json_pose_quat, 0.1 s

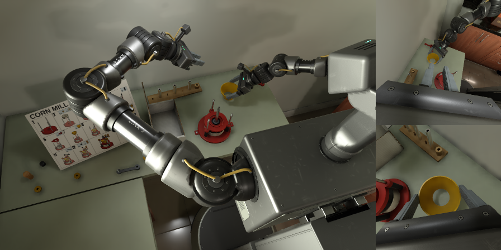R 639 -82 89, 31 53 -79, 87 -50 0, 98. L 584 126 405, 13 -76 -64, -98 -17 0, 23. Base. Camera -78 373 1128, 47 -15 -87, -27 -96 2
{"right": {"position": [0.639, -0.082, 0.089], "rotation": [0.163, -0.818, -0.473, -0.283], "gripper": 0.098}, "left": {"position": [0.584, 0.126, 0.405], "rotation": [0.273, 0.694, -0.582, 0.325], "gripper": 0.023}, "base": [0.000, 0.000, 0.000]}

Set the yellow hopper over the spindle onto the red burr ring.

{"right": {"position": [0.621, -0.068, 0.137], "rotation": [0.164, -0.818, -0.474, -0.282], "gripper": 0.088}, "left": {"position": [0.583, 0.126, 0.405]}}
